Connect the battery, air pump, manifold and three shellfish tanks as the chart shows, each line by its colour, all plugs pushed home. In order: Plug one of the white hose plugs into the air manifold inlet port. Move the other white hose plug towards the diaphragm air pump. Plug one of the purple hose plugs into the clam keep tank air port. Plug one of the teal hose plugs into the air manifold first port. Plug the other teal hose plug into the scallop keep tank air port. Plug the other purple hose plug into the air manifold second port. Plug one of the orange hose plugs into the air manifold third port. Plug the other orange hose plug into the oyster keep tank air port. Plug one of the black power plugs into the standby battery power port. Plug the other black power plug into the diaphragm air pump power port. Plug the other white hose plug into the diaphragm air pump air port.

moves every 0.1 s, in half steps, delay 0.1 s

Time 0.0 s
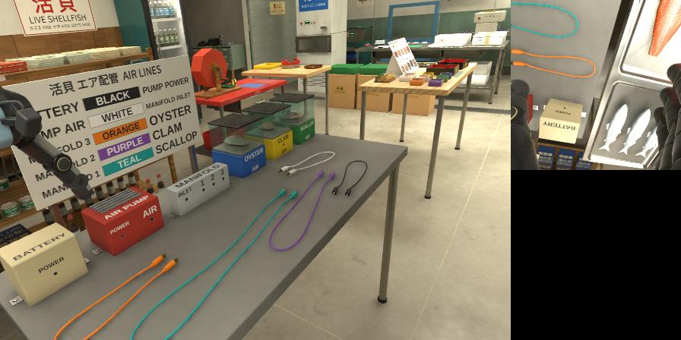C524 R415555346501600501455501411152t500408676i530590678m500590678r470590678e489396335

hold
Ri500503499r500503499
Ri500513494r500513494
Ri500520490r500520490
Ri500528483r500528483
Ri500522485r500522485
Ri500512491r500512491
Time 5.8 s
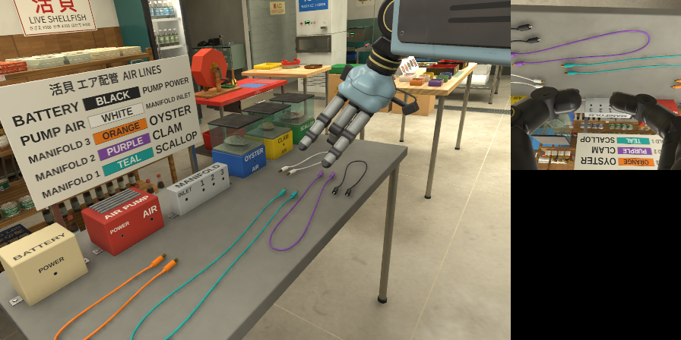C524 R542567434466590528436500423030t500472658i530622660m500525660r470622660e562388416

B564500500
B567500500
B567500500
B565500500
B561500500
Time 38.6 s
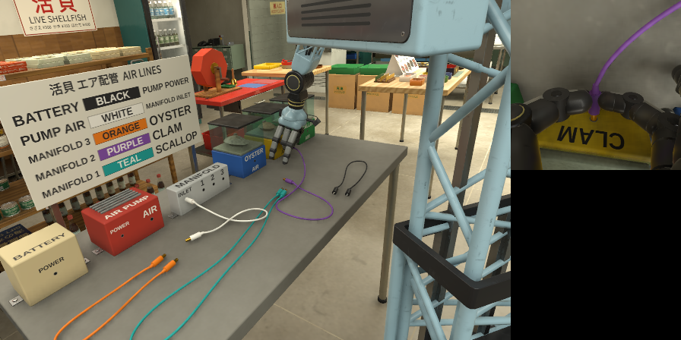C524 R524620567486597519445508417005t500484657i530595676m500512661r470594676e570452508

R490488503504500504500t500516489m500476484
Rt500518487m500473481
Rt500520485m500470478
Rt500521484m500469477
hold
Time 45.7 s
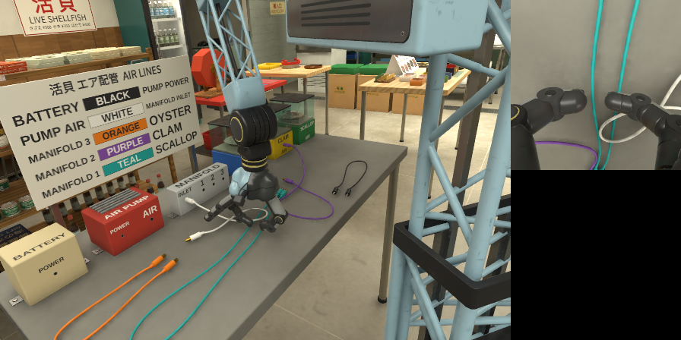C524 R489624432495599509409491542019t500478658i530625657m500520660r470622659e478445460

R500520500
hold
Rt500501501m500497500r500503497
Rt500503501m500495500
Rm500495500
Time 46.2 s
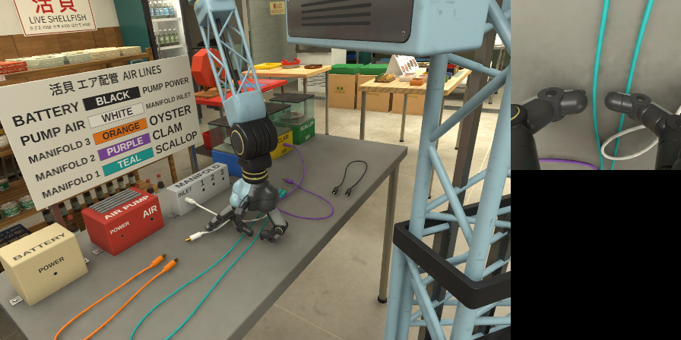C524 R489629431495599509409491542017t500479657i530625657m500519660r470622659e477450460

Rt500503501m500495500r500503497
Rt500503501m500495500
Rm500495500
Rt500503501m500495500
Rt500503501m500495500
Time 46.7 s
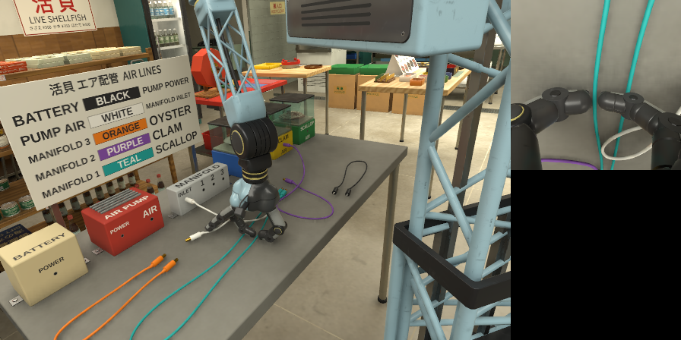C524 R489629431495599509409491542005t500483657i530625657m500512660r470621661e477450460

Rt500503501
Rt500503501
Rt500503501m500495500
Rt500504501
Rt500499500m500498499
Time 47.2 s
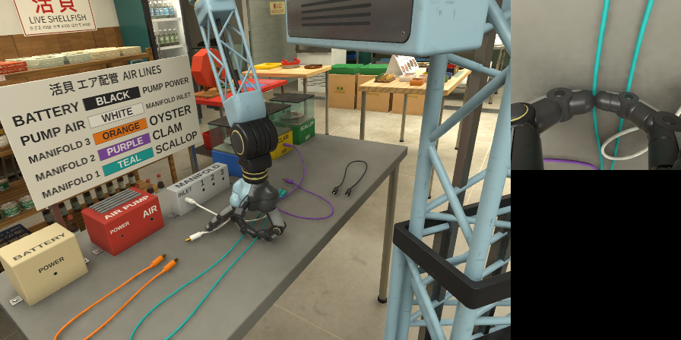C524 R489629431494599509409491542000t500487658i530625657m500508661r470621661e477450460

Rt500502499i500498501m500495497r500503497
Rt500505497i500493506m500491494r500499500
R500500498498502500500t500507497i500493506m500488493r500495504
R501490486498520500500i500492506r500494505
R500480470500538500500i500492506r500495504e507492509
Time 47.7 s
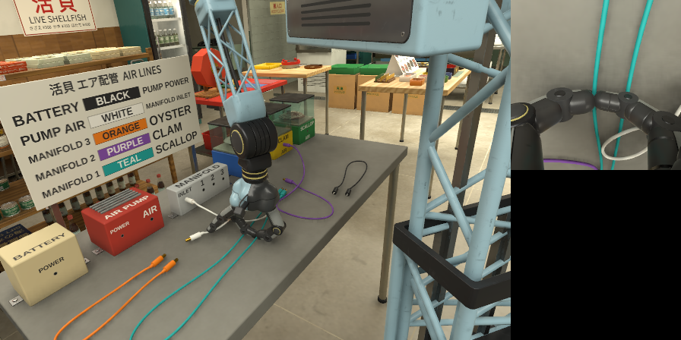C524 R489629431495600508410492544000t500487658i530619662m500507661r470615666e478450461

R492482449502534500500i500492506r500496503e491498489
R479492432500520500500i500492505e472506466
R469500424500512500500i500492505r500497502
R469502424500508500500i500492505
R471500426500508500500i500492505
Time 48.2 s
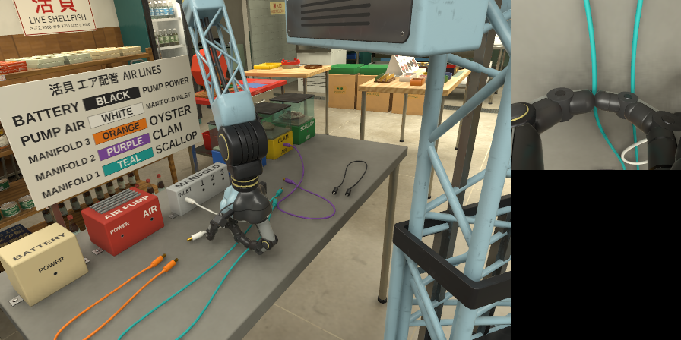C524 R484626413497599510423491564000t500487658i530605671m500507661r470609670e471451452

R471500426500508500500i500492504r500499500
R469502426500506500500i500494503r500499501
R469504426500506500500i500496502r500497502
R473502434500506500500i500496502r500496502
R478500444498506500500i500497501r500498501
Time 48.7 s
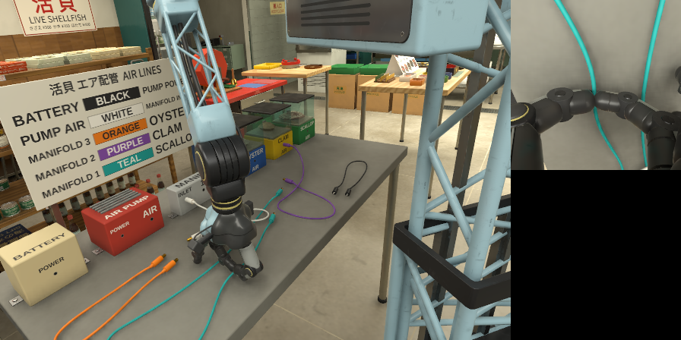C524 R476627393497599510428491569000t500487658i530597676m500507661r470605672e462454436

R488500467r500499500
Rr500497501
hold
Rr500495502
Rr500495502
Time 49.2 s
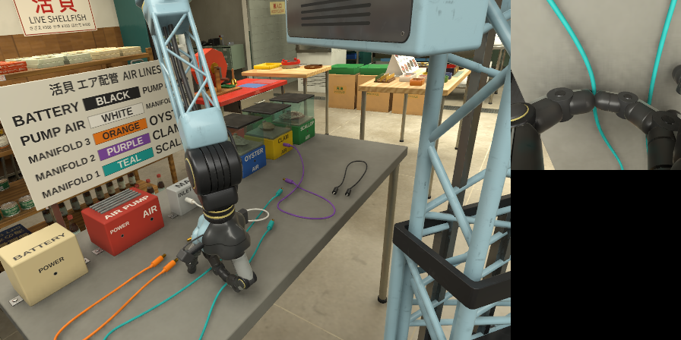C524 R474627389498600509429492570000t500487658i530595676m500507661r470601673e461454434

Rr500495502
Rt500504497i500504498m500491494r500501500
Rt500498499i500511494m500501497r500513493
Rt500492500i500521488m500510499r500520488
Rt500491500i500523486m500513499r500521486
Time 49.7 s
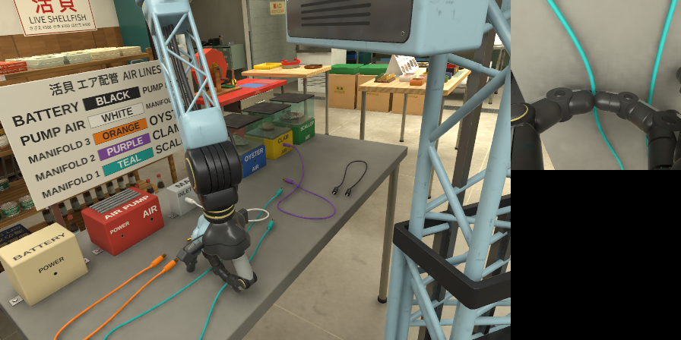C524 R474627389498600509429492570000t500485657i530605671m500509659r470608669e461454434

Rt500492501i500520486m500512501r500515488
Rm500506500r500510492
Rt500498500
hold
R500484502
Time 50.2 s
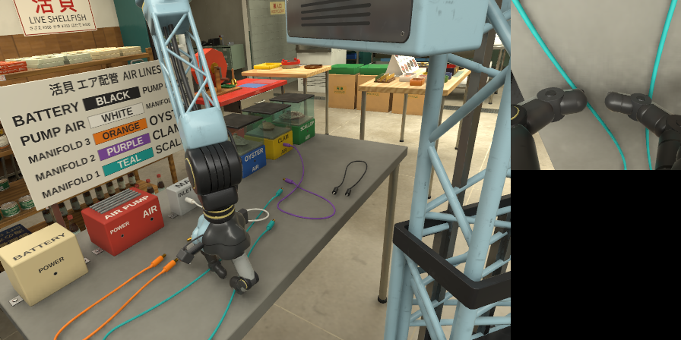C524 R474627389498600509429492570019t500478658i530624657m500520660r470625657e461454434

R502460504
R514448525502494500500e515448517
R532454558504488498500
R546468589504482498500
R553482604502478498500
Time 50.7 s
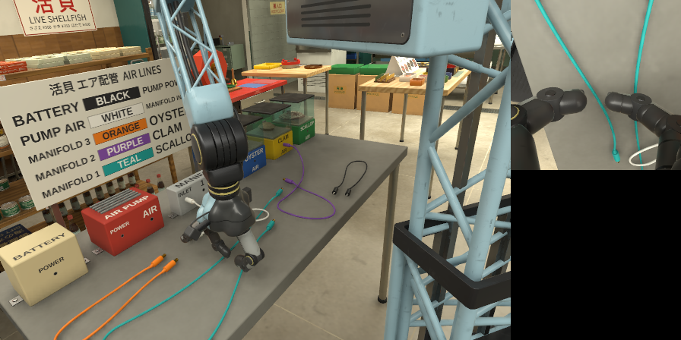C524 R478617398497599511425491565019t500478658i530625657m500520660r470625657e464444437

R555490608504476498500
R554492610504476498500
R555492608504478498500
R553494606506478498500
R546494589504482498500e546490553
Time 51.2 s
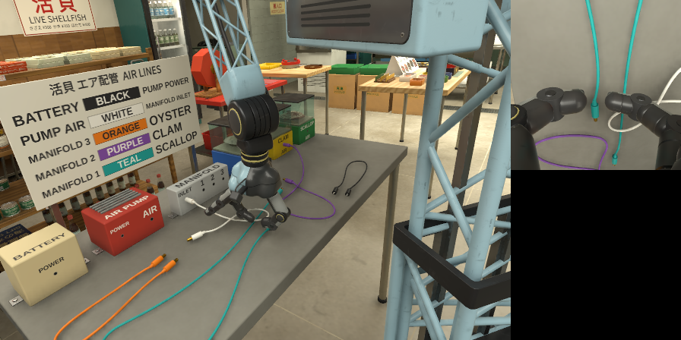C524 R493614427496599513412490547019t500478658i530625657m500520660r470625657e476438455

R535496567504486498500
R521496542502492500500
R509498517502496500500
hold
hold
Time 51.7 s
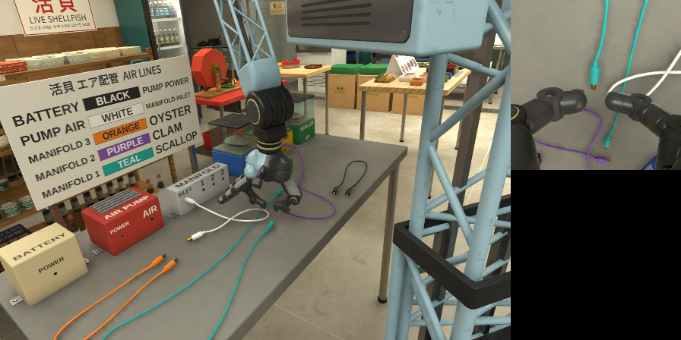C524 R499613440495599515408489538019t500478658i530625657m500520660r470625657e484435464

R500502500
R498514500500502500500
R494526500
R492540497500502500500
R494546498500502500500
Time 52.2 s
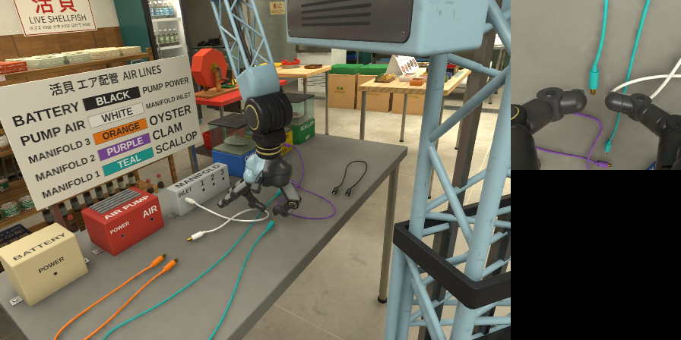C524 R498617440495599515408490539019t500478658i530625657m500520660r470625657e483438464

R496548500
R496546500
R498538498
R500526500
R500514500
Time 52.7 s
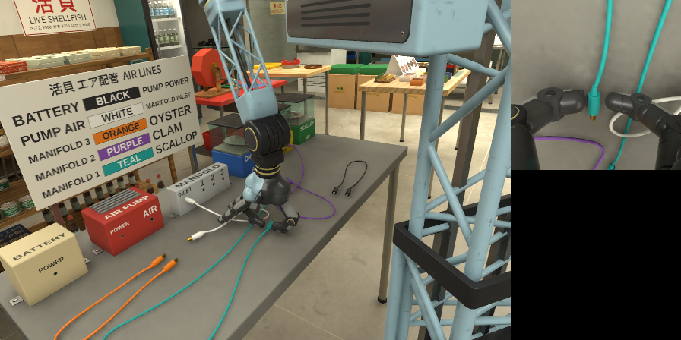C524 R498629439496599515409490539018t500479656i530625657m500520660r470625657e481451464

R498508502
Rt500502502m500497500
Rt500503502m500495500
hold
Rm500495500
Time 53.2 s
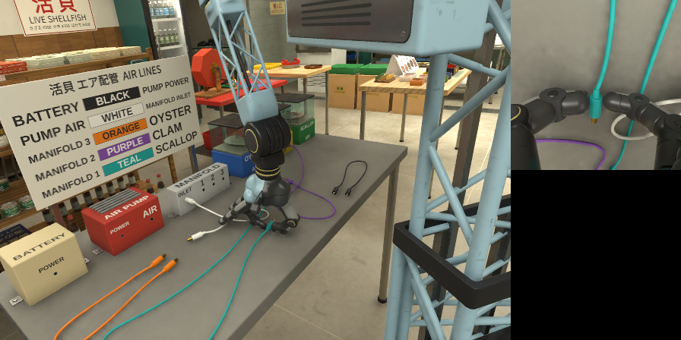C524 R498629439496599515409490539012t500482655i530625657m500517660r470625657e480452464

Rt500498502m500499500
Rt500504499i500498502m500488494r500498502
Rt500512495i500495505m500477486r500494505
Rt500518491i500491508m500469478r500491508
Rt500518491i500491507r500492507
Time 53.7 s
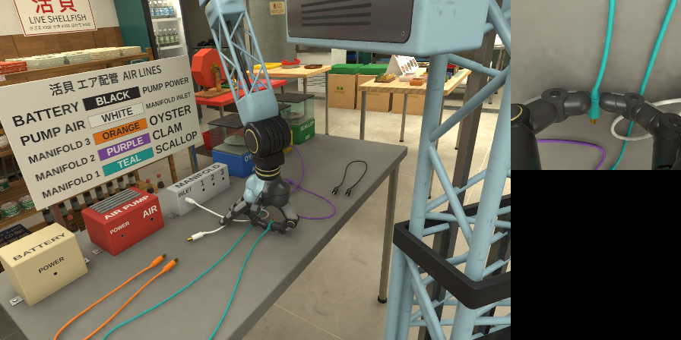C524 R498629439496599515409490539005t500483655i530620661m500512658r470620661e481452464

Ri500492506m500471479r500492506
Rt500518490i500492506r500492506
Ri500492506r500494504
Rm500470479
hold
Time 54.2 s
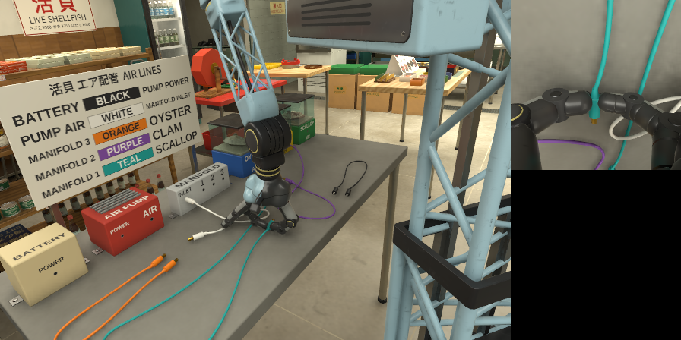C524 R497629439495599515409489539005t500484655i530615665m500512658r470608670e481452465

R500492502
R498472506500498498500
R495450518500486500500t500519489i500495503r500503498
R492436533500468502500i500497502m500469478
R491438549500452504500i500497502
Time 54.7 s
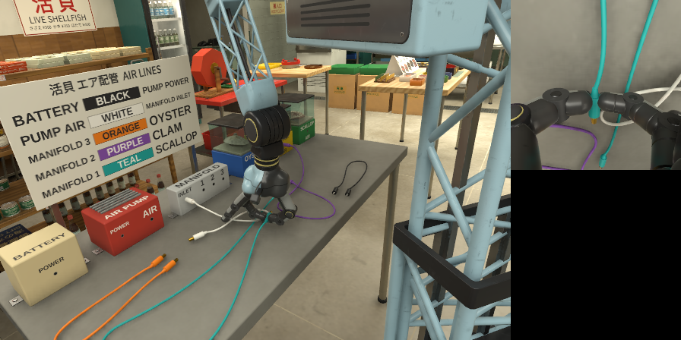C524 R496622442493599515406489532005t500484656i530608670m500512659r470604673e482446465

R488446555500444506500i500496502
R480460553499442510500t500519488i500498501e553450538
R471472546499444514500i500498501m500469477e566468553
R463486542497446520500i500497502e580486566
R455496537494450522500e593500577
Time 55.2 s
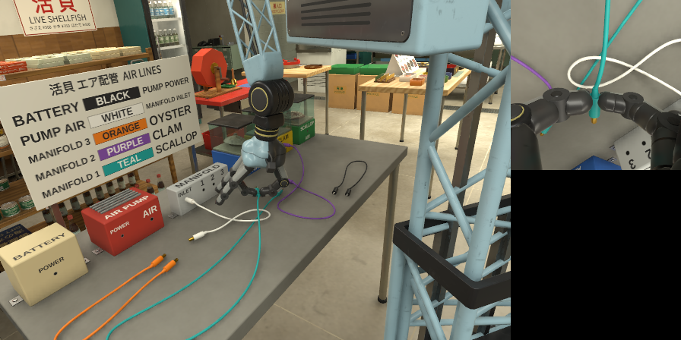C524 R490610455479597507404481482005t500484656i530604672m500512660r470604673e493430471

R456502531490454521500e605516582
R458506527488460521500i500500499
R462508523488466521500
R464508522489470519500i500499500e617542572
R471506518491476515500i500495502e608544560
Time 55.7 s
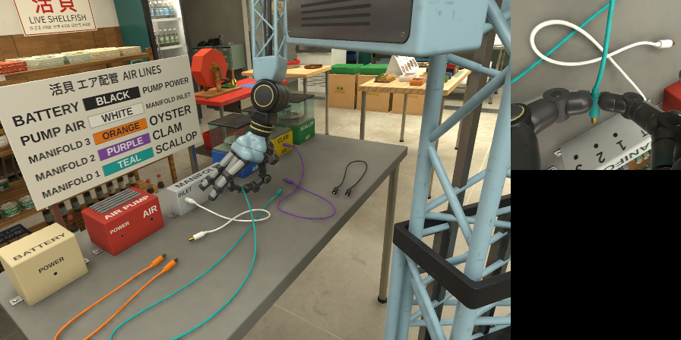C524 R479612462463592488422462450005t500484656i530602673m500512660r470604673e518433490

R475506514491480511500e608546554
R475506510491482509500e621560553
R477504512491482509500i500497501e635574550
R477504514491482509500e645590544
R468510522491482509500
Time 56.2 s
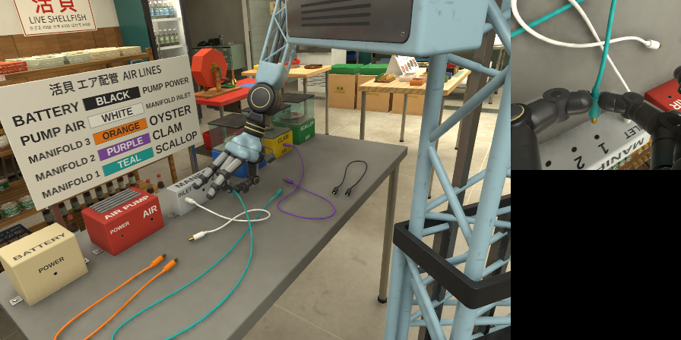C524 R473613465459588474437452439005t500484656i530596676m500512660r470604673e546447504

R454520533491480509500e627632525
R449526547491480509500e588626508
R445518542491484509500e546600499
R456518531e516568495
R475514516e498534496
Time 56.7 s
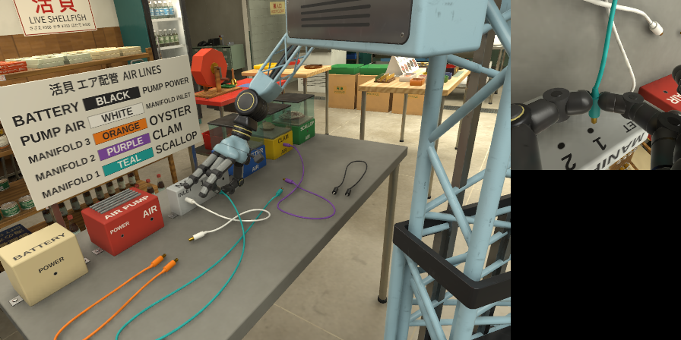C524 R461618472459583462449444434005t500484656i530595676m500512660r470604673e569473508

Re494508500
hold
R500500500
hold
R498502502498498500500
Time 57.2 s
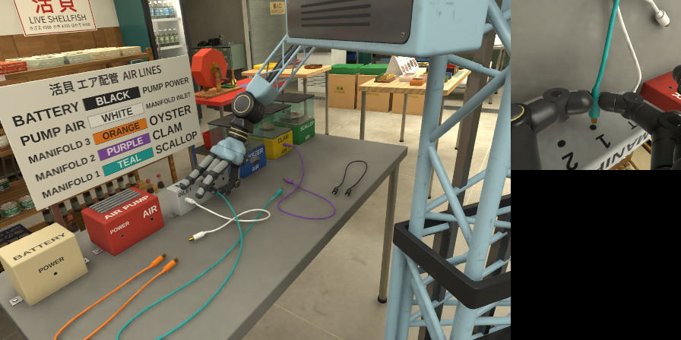C524 R459620474459583462449444434005t500484656i530595676m500512660r470604673e569477507

R494502504496498498500
R490502505496498496500
R489500507498498496500
R490500505498498496500
R492500505
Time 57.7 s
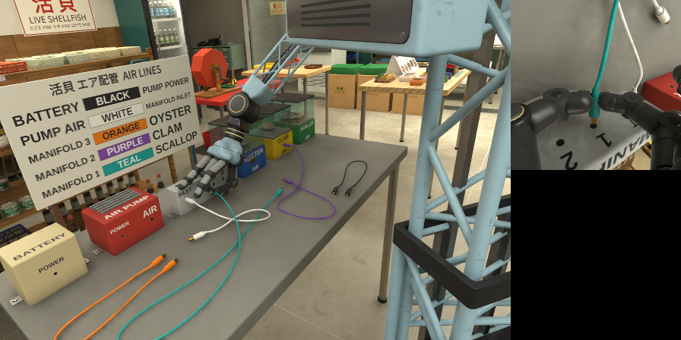C524 R457620475462583459449444435005t500484656i530595676m500512660r470604673e567480507

R492500505
R494500506
R494500506
R494500506
R494500506
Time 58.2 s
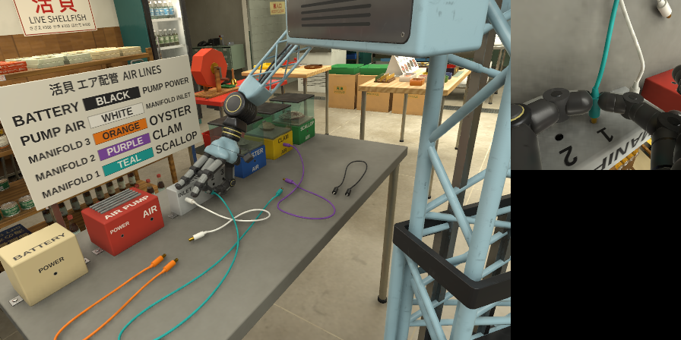C524 R455620476462583459449444435005t500484656i530595676m500512660r470604673e565481507

R492500505
R492500505
hold
hold
hold
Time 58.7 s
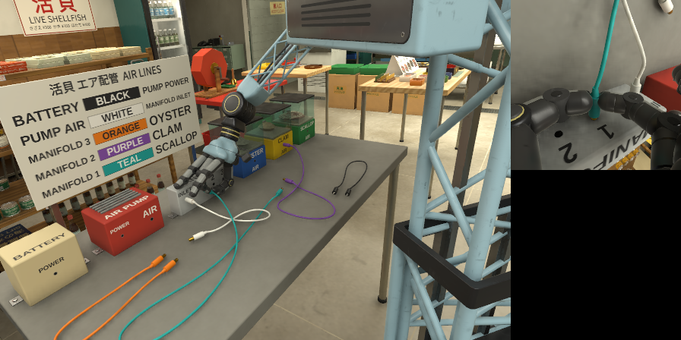C524 R454620477462583459449444435005t500484656i530595676m500512660r470605673e565481507

R496500504
R494500506
R491500509
R489500511
R485500513
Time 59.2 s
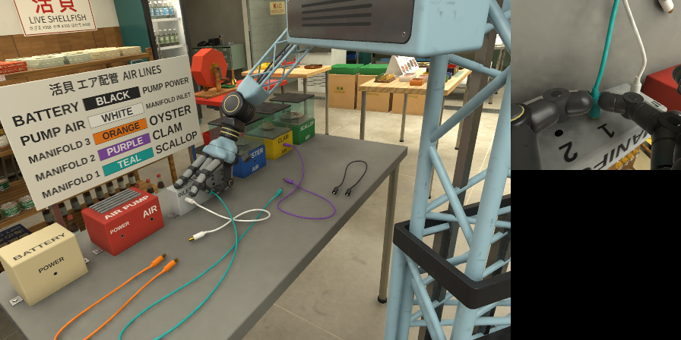C524 R454620477462583459449444435005t500484656i530595676m500512660r470605672e565482507

R481498515
R483498515
hold
hold
R494500506t500510495m500483490r500502499
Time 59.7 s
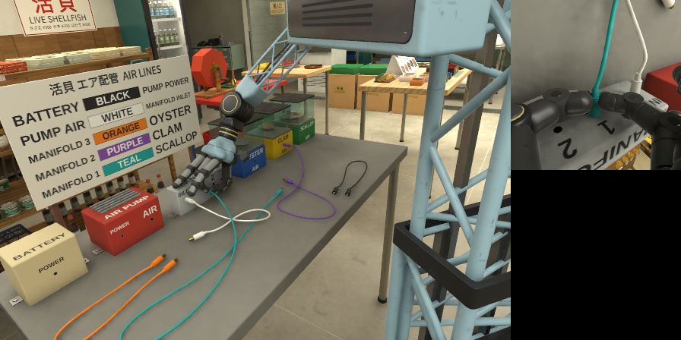C524 R453620478462583459449444435005t500484656i530595676m500512660r470605672e564482506

R498500500t500500501m500499500r500501500
R498500498t500499500m500499500
R498502500500500500500m500500499
R498502500t500499499m500500499
Ri500502499m500501499r500502499
Rt500495500i500504498m500505500r500503498
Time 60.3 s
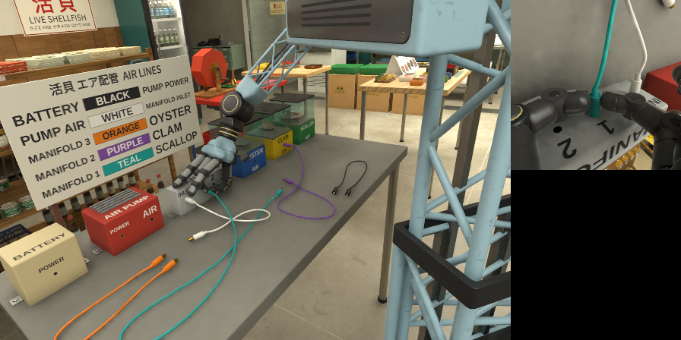C524 R453620478462583459449444435009t500482656i530595676m500514660r470604673e564482507

Rt500493501i500515492m500507500r500509494
Rt500493501i500517491r500509494
Rt500498501i500520487m500503500r500509494
R510492499t500501501i500516489r500506495
R526478498i500511491m500499500r500506495
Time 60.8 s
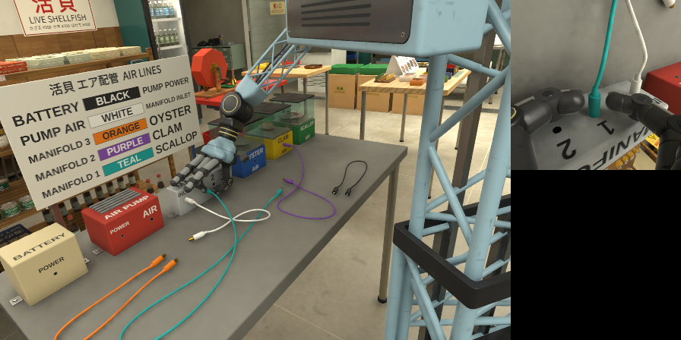C524 R453620478462583459449444435021t500476657i530618662m500521660r470615665e564481507

R547462493i500506495r500509492
R567450485500502500500r500508493
R571452483502508498500
R565464491506520494500i500505496
R556476496507530492500e480398497
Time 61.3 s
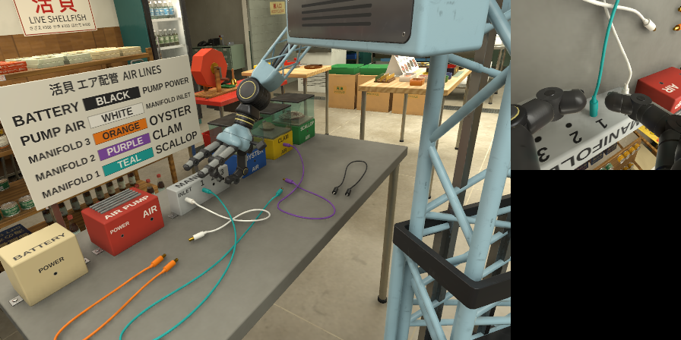C524 R467610475460584463445446436019t500478658i530621661m500520660r470624657e573468508

R550482500507534492500e449392490
R544490499507534490500i500501499
R538496505509536489500
R536502505509538487500
R537502511509542485500e371430455
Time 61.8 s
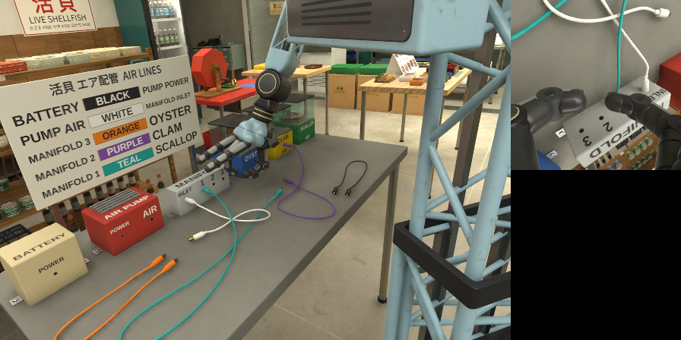C524 R480606477459590485421456457019t500477658i530625657m500520660r470624657e550436503

R543504511509546483500e375446451
R547506511509550481500e377458447
R547508511510552479500e378468443
R551512510508554476500e388482444
R553516512504556474500
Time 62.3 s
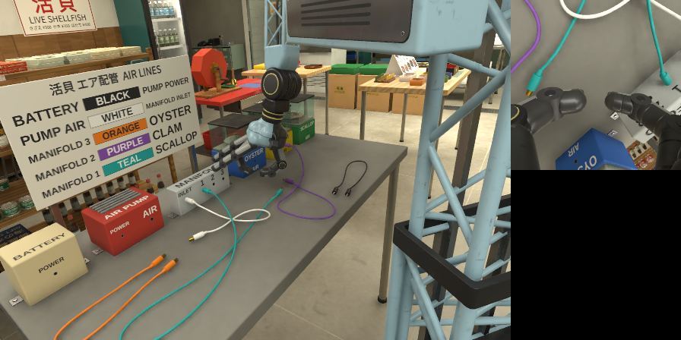C524 R492607480470595506405470492019t500477658i530625657m500520660r470624657e528427493

R553520512502554476500
R551524512500550478500
R545524509499540482500
R534520506499528486500
R518512503499516492500
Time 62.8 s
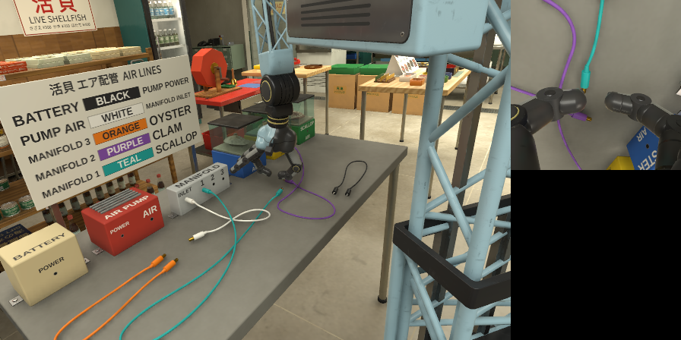C524 R506612485492598515407487534019t500477658i530625657m500520660r470624657e511428484

hold
R502502498
hold
hold
hold
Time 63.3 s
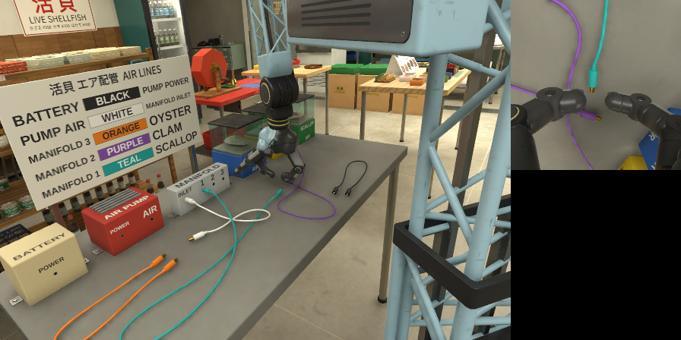C524 R507613485495599515408489538019t500477658i530625657m500520660r470624657e508429483

R500512500
R498522502500502500500
R498534502
R496540504500504500500
R498542502
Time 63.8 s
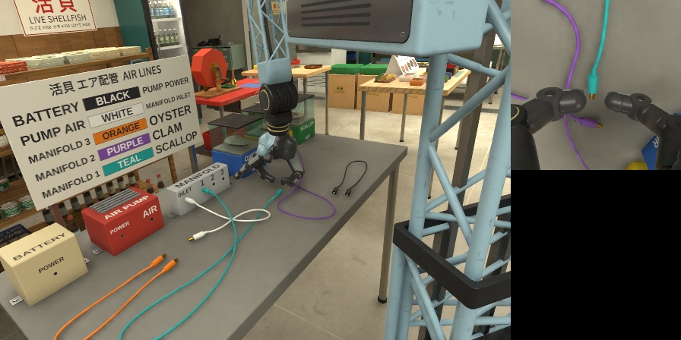C524 R506619485495599515409490539019t500477658i530625657m500520660r470624657e507433484

R498538502500502500500
R498532500
R496524502
R490514503
R481504509
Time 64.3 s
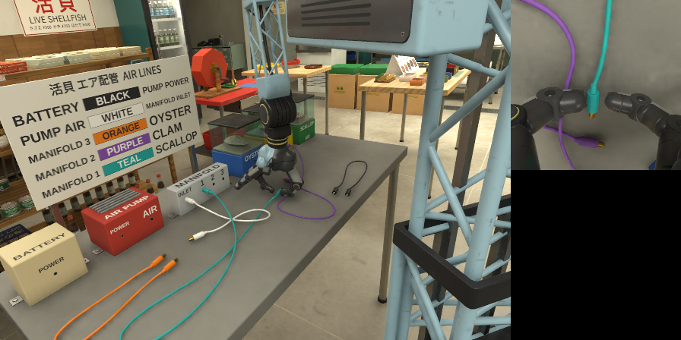C524 R506628486496599515409490541019t500477658i530625657m500520660r470624657e505443485

R477502512
R479506511
R488510505
R492514503
hold
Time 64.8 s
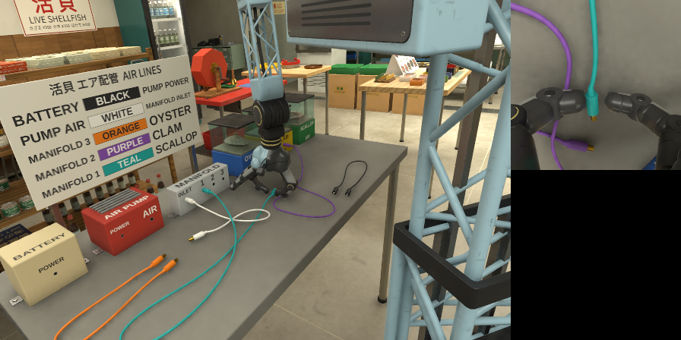C524 R501628488496599515409490541019t500477657i530625657m500520660r470624657e502444483

Rt500499501m500497500
Rm500495500
hold
Rm500495500
Rm500495500
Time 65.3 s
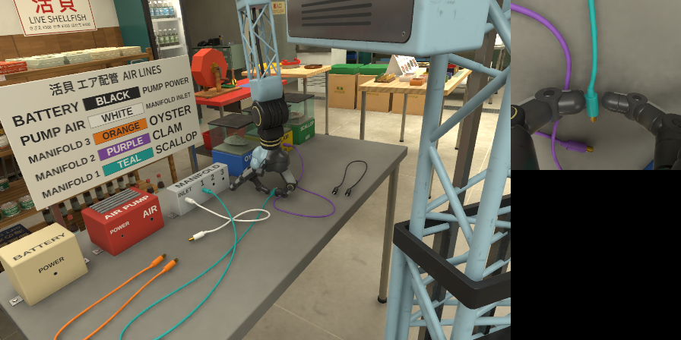C524 R501629488497599515409491541015t500477656i530625657m500515660r470624657e501444482

Rm500495500
Rm500495500
Rm500495500
Rt500503500i500499501m500495497r500500501
Rt500512496i500496504m500483489r500494505
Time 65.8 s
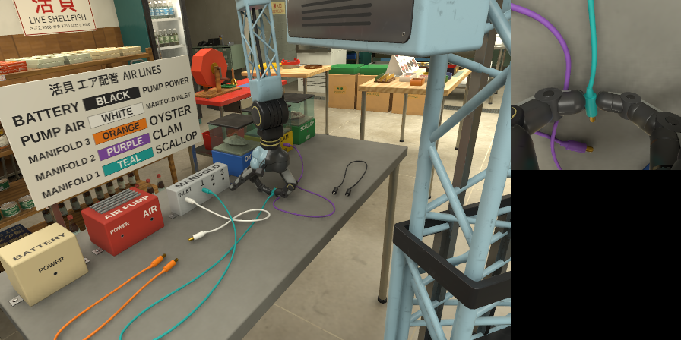C524 R501629488497599515409491541010t500477656i530625657m500509660r470624657e501444482

Rt500520491i500493506m500473479r500493506
Rt500521490i500492507m500471477r500490508
Rt500521490i500490508r500494505
Ri500493505m500470477r500496503
Ri500494504r500498501
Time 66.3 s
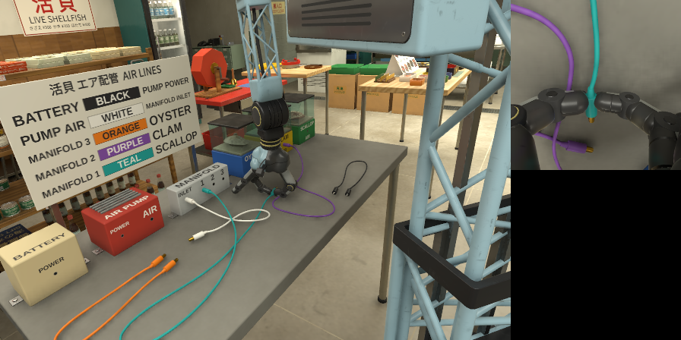C524 R501629488496599515409491541005t500480656i530613667m500508659r470611668e501444483

Ri500496503r500498501
Rt500520490i500495503r500498501
R502496502r500495503
R506472506
R531456518502492500500t500520489i500496503m500468476r500495503
